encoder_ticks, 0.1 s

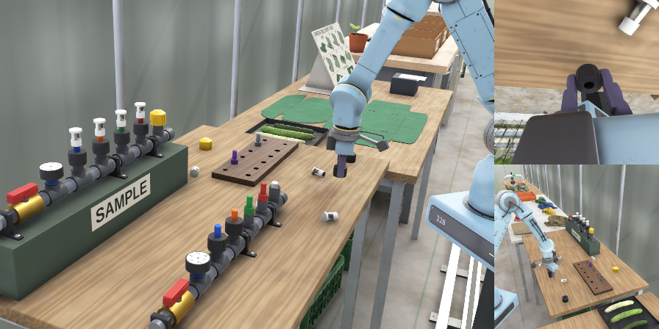R joints 23 28 -13 130 8 27 -27, 379 -211 52, 1 -1 -100, -46 -89 0, 32. Torso joints 512. Base. Camera 1078 882 571, -35 -86 -37, -93 36 5
2312,2362,1906,3525,2134,2356,1741,32,512,0,0,2048

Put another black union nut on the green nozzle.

2285,2314,1915,3478,2042,2467,1674,26,512,0,0,2048
